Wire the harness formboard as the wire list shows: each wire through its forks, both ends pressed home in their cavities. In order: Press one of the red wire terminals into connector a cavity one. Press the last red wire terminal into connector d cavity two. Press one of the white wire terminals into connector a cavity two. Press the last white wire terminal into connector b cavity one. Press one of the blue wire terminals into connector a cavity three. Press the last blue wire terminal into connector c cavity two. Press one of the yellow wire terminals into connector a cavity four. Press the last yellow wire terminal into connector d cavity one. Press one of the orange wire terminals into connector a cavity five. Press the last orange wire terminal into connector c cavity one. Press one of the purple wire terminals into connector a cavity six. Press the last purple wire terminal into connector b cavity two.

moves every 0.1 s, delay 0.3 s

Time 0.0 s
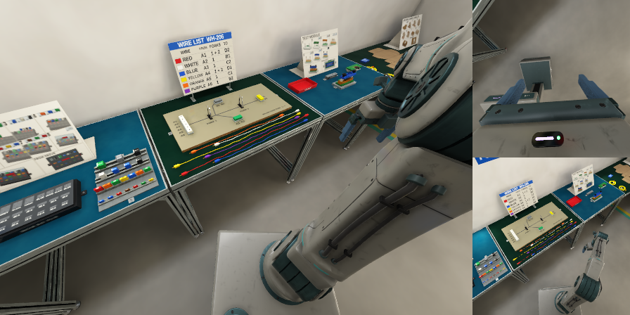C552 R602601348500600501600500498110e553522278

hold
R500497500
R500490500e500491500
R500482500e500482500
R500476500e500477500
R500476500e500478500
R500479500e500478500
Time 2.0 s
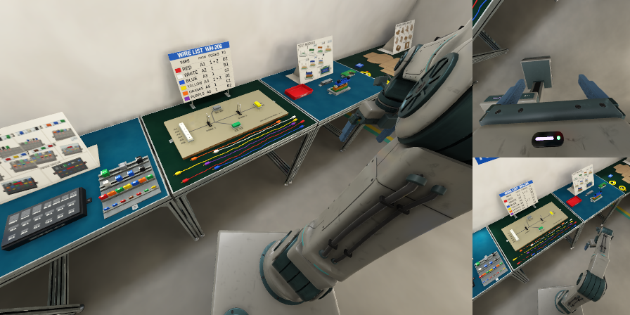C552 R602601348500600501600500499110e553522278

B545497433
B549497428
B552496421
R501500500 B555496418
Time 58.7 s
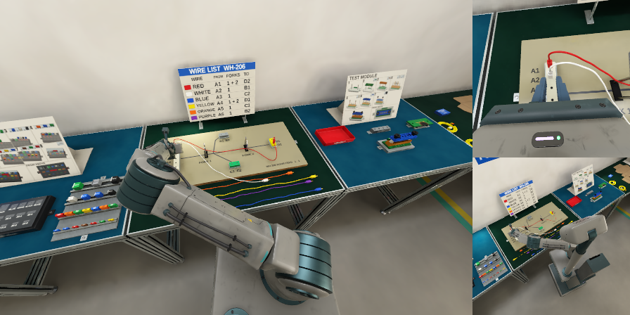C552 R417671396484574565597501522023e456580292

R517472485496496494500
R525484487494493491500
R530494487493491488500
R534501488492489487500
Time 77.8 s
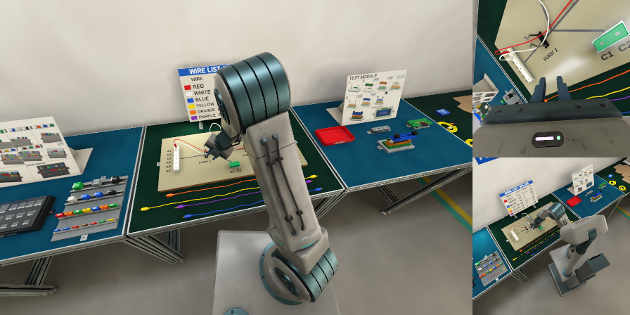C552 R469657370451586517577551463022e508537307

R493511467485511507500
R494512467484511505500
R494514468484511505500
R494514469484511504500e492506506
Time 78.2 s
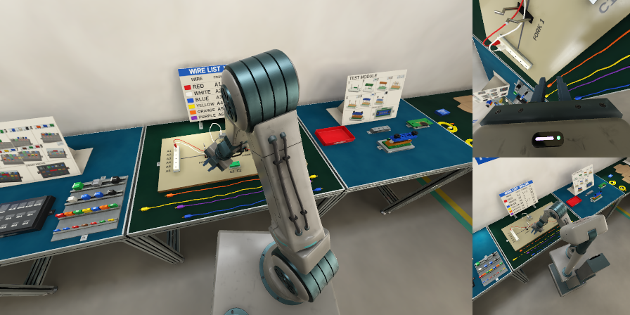C552 R466659356442581507564550442022e509537308

R494514469484512504500e491507506
R494514468484512504500
R494514468484512504500
R494513469484512504500
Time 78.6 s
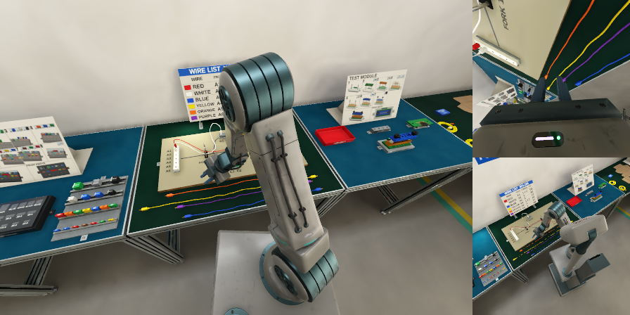C552 R464664344438578499552540425022e508538310

R494513469484512504500
R494513469485511504500
R494513471485511504500
R495511475487509503500
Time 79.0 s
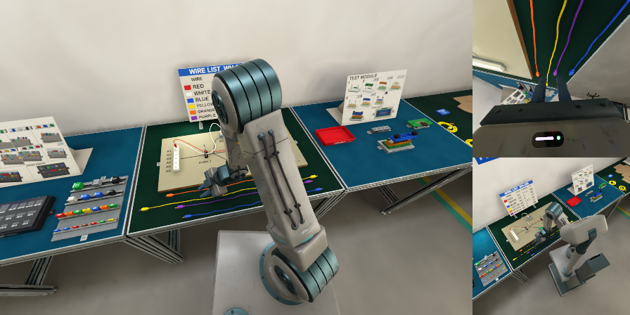C552 R462670332433574493535524409022e505542313

R496509481490507503500
R498505489494504502500
hold
hold
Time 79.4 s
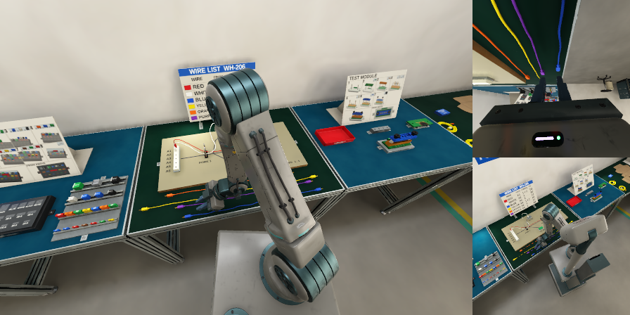C552 R459675320428568489520505402022e501548318

hold
hold
R487511497500497500497
R475522495500495500500
R471525494
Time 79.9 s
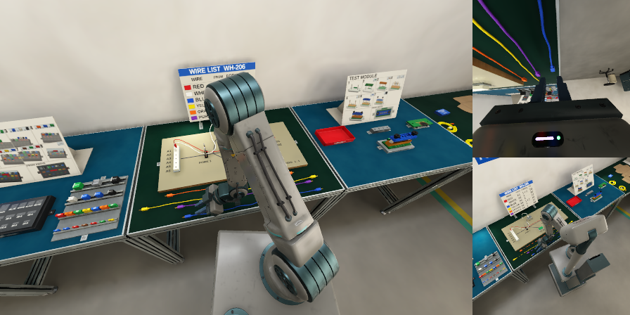C552 R459677317426567488516500401022e500550320

R477520495
R486513496
R492508498500500500496
Re494503497
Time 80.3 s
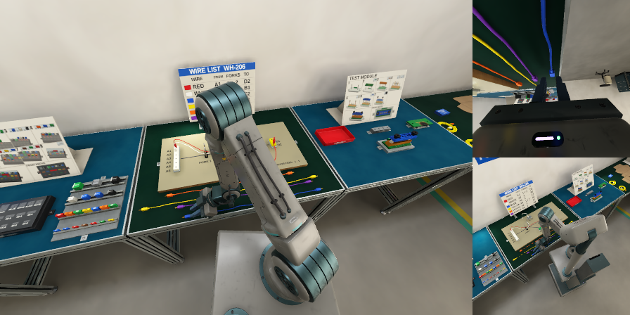C552 R450684315427567484521500402019e492558322

R499501498
hold
hold
hold
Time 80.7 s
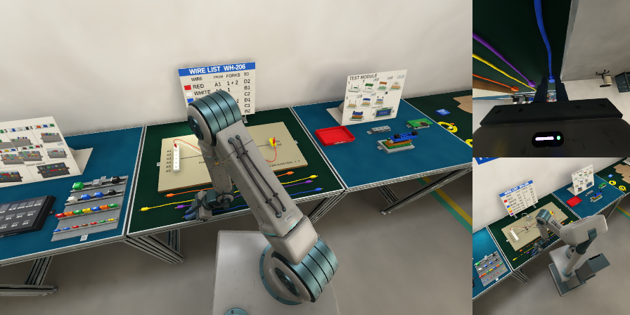C552 R447687314427567484521500402015e489560322

R501500500500500500496
hold
hold
hold
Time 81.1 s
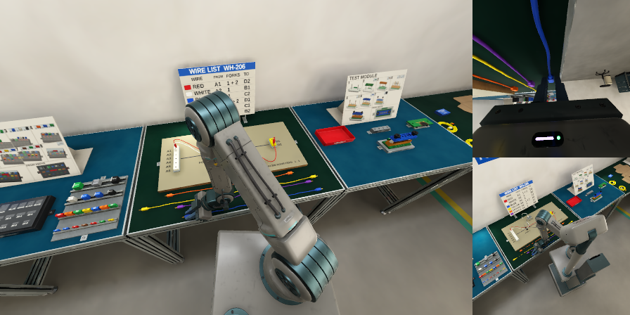C552 R446687314427567484521500402015e488560322

R500500500500500500494
R500500500500500500494
R500500500500500500494
hold
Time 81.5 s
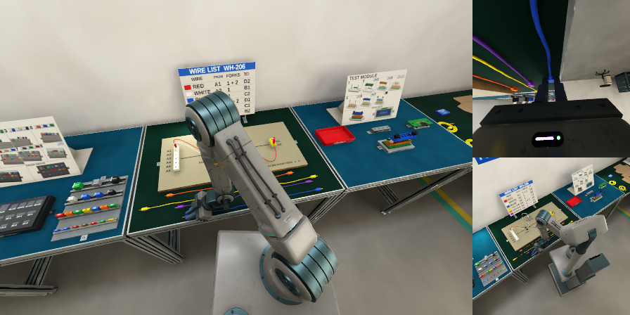C552 R447687314427567484521500402011e488560322

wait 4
R498495499501497499500
R494489497501495497500
R488481495502491495500
R481476492502488494500
R472476491503485493500
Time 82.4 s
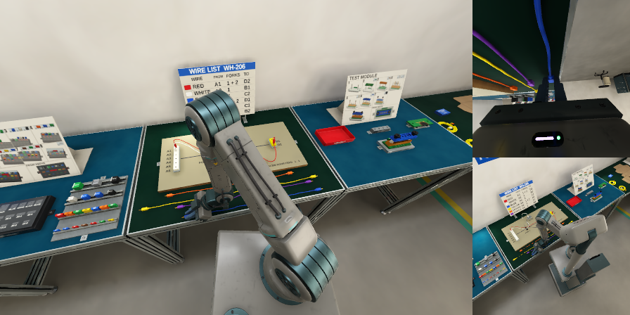C552 R446686313428567483523500403011e489560321

R465479490503483491500
R459485490503482491500
R456489490503482491500e479500476
R455492489503482491500e471506472
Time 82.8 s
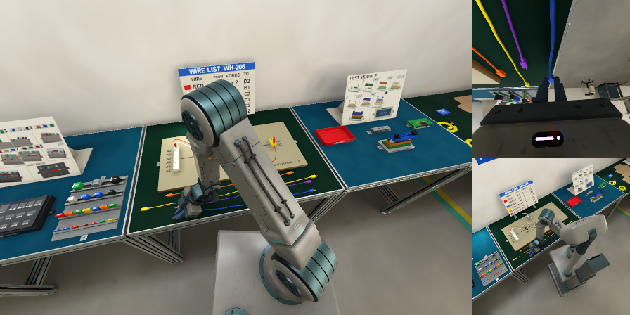C552 R437677310438574473540501409011e491550312

R455492489504482491500e468510470
R456492490504483491500
R457491490504483491500
R456492490504483491500
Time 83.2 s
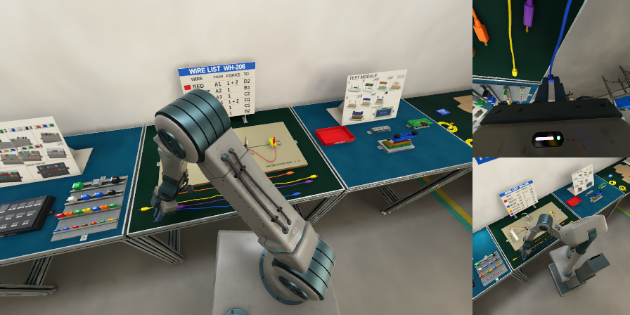C552 R417672305459583463565498424011e481550299

R457492491504483491500
R463492497504483492500
R471492505506484493500
R484492518509486494500
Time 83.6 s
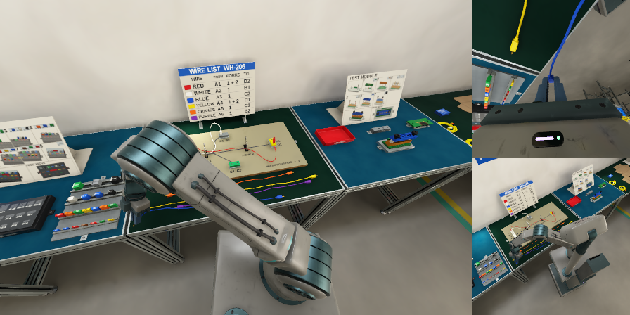C552 R399668301480590460581492442011e467559290

R496493529512487496500
R507493539515489498500
R513494545516489499500
R516494548517490500500
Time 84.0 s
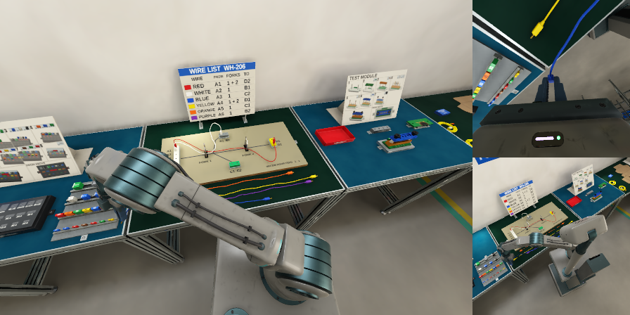C552 R391665307496595469591490459011e461568288

R516495549518490500500
R515494548518490500500e501494495
R515493548518489499500
R515494549518490499500
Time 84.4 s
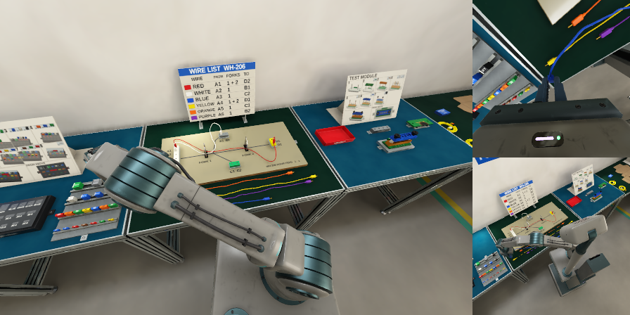C552 R395663323499599488595497470011e462567287

R515494550518490499500
R515493550517490500500
R515493549517489500500
R515494549518490500500
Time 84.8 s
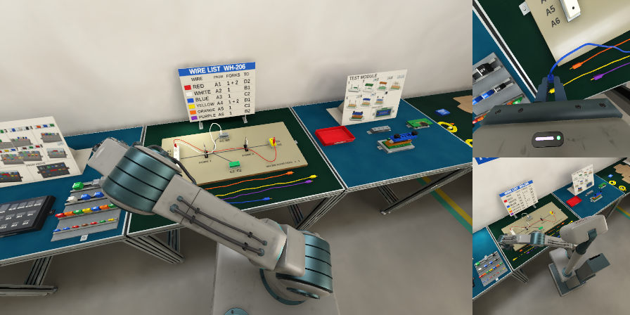C552 R402661346499599517599503486011e463564286

R515495549518490499500
R514499549518490499500
R514504549517490500500
R514510547517490500500
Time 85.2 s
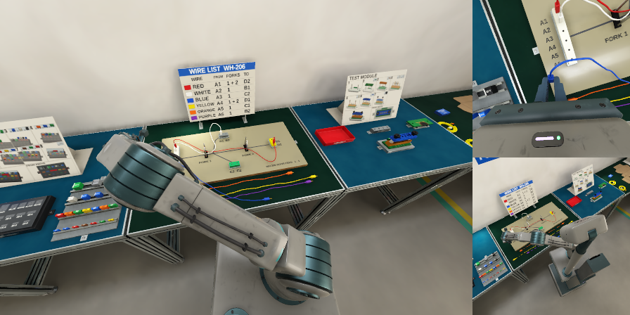C552 R408658367495592540600504501011e464563287

R513514543516491500500
R510517534513492500500
R507518524509494500500
R504516513505497501500
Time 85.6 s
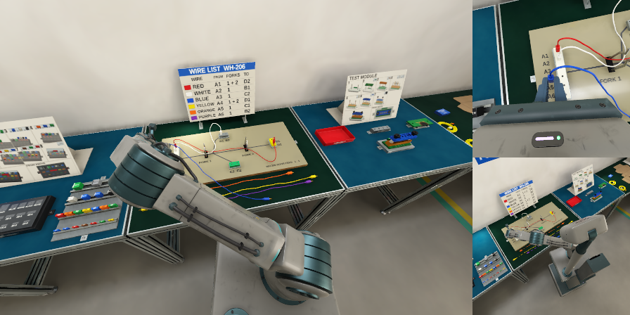C552 R413662386489580559599502516011e461568290

R501512506
R501507501
hold
hold
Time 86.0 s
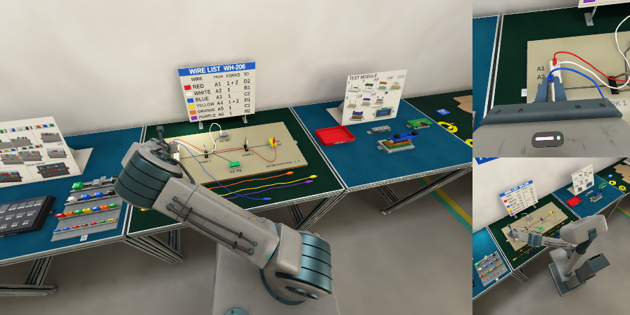C552 R415668393485574565598501522011e459574292

R500500500
hold
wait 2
R505505501
R510511502
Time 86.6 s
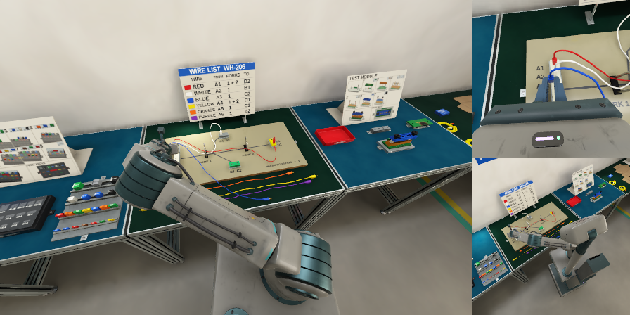C552 R415669393485574565598501521011e459575293

R509513502
R504510500
R500508499
R500508499
R500506500
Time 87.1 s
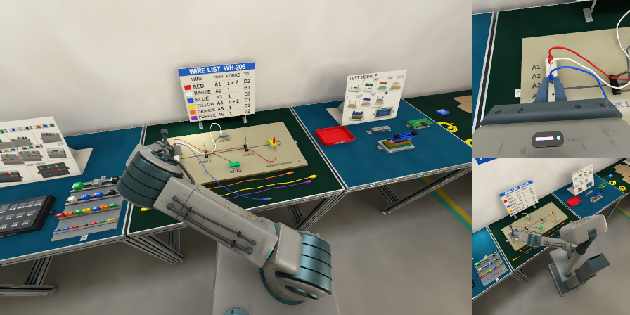C552 R417672394485574565598501522011e458576294

R500504500
hold
hold
R500507500
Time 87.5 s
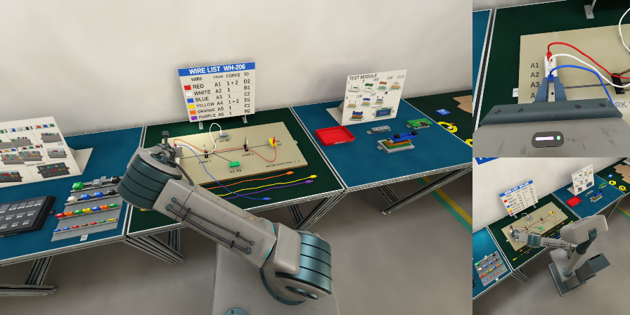C552 R417675394485574566598501521011e457578294

R500510500
R500512500
R500514500
hold
hold
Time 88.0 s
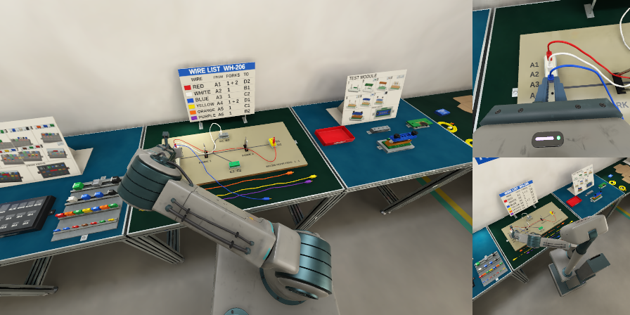C552 R417676394485574566598501521011e457579294

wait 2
R500504500
R500500500
R501499500
hold
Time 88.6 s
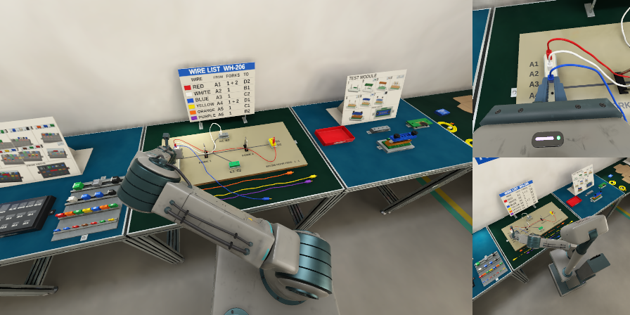C552 R417677394484573566598501521011e456580294

hold
R500499500500500500510
R500499500500500500504
hold
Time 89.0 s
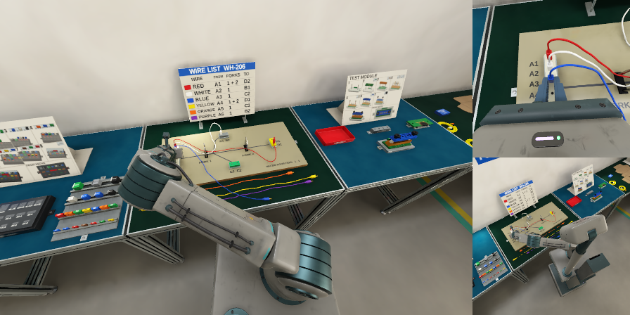C552 R417677393485574565598501522011e457579294

hold
hold
hold
R501496497
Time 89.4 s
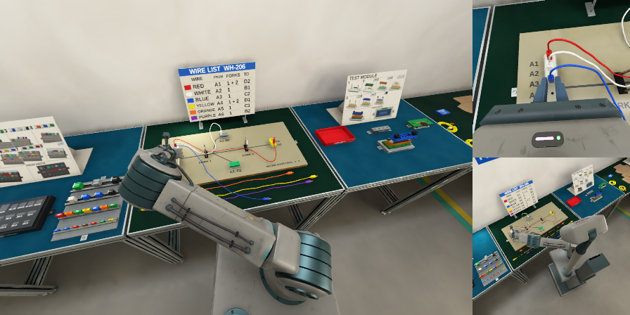C552 R417677394485574565598501522015e457579294

R503491493500500499504
R504481487
R505473483500500500503
R505464480500500500500
R507461480500500499500
R511464481499497497500
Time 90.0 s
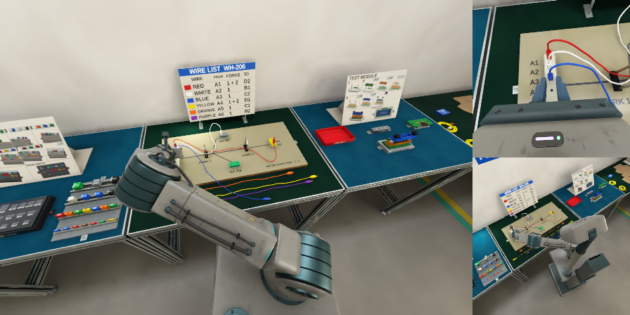C552 R418673391485574565598500522019e458575291

R516472483497494495500
R523484484495490492500
R528495484494487490500
R532501483494486490500
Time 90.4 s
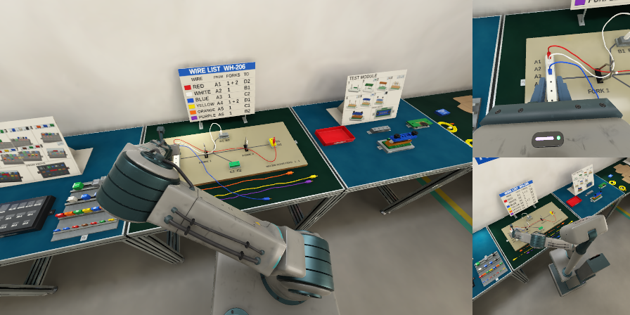C552 R421658383485575565597499523022e463562283

R533503483494486490500
R533504483494485489500
R532504483493485489500
R533503483493485489500
